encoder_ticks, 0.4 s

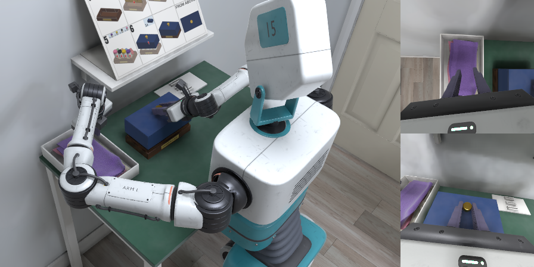R joints 75 33 -91 122 -159 91 -88, 542 -106 140, 81 -4 -59, -5 -100 0, 27. L joints 87 34 -83 85 78 -79 -122, 602 150 141, 30 -12 -95, 10 -98 15, 37. Torso joints 328. Base. Camera -263 754 1194, 41 -58 -70, -76 -64 8
2904,2427,1015,3440,240,3087,1046,27,3035,2434,1107,3010,2930,1153,659,37,328,0,0,2048

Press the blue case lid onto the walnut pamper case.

2897,2427,1007,3437,229,3082,1050,17,3035,2434,1107,3010,2930,1153,659,37,328,0,0,2048
